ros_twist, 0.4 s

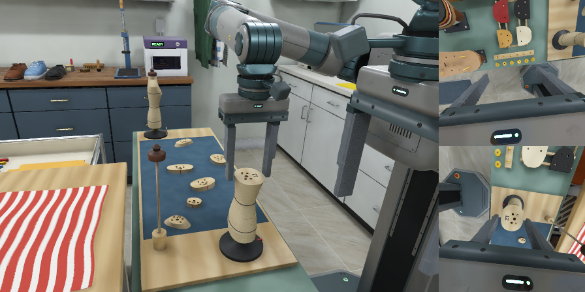R 524 56 207, 0 0 -100, 100 -2 0, 72. L 474 353 297, 0 0 -100, 0 -100 0, 128. Base. Camera 741 579 509, -25 -88 -40, -96 26 3

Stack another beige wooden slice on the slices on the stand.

right_twist: {linear: {x: -0.027, y: -0.237, z: -0.001}, angular: {x: 0.00, y: -0.01, z: -0.56}}
right_gripper: {position: 0.072}
left_twist: {linear: {x: -0.001, y: -0.001, z: 0.001}, angular: {x: 0.00, y: 0.00, z: 0.00}}
left_gripper: {position: 0.128}
cmd_vel: {linear: {x: 0.000, y: 0.000}, angular: {z: 0.000}}
